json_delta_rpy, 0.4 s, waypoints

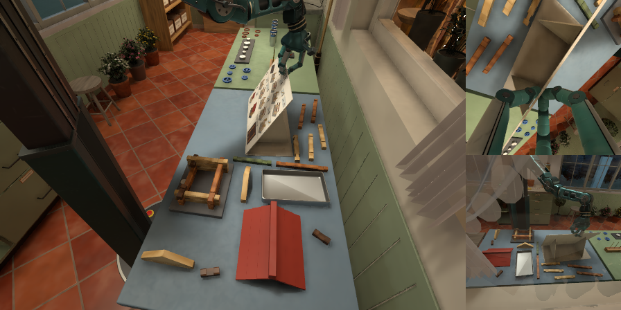R 634 115 257, -21 10 -97, -89 40 23, 0, tips 0 -13 150, 6 3 148, -5 3 148. Base. Camera 162 -619 666, 23 66 -71, 94 -35 -3

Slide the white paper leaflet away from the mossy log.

{"arm": {"position": {"x": -29.8, "y": 13.9, "z": 13.1}, "rotation": {"roll": -3.2, "pitch": -6.5, "yaw": 0.2}, "grip": 0.10, "thumb": {"thumb_x": 0.0, "thumb_y": 21.9, "thumb_z": -13.1}, "index": {"index_x": -21.7, "index_y": -12.5, "index_z": -18.0}, "middle": {"middle_x": 21.8, "middle_y": -12.6, "middle_z": -17.5}}}
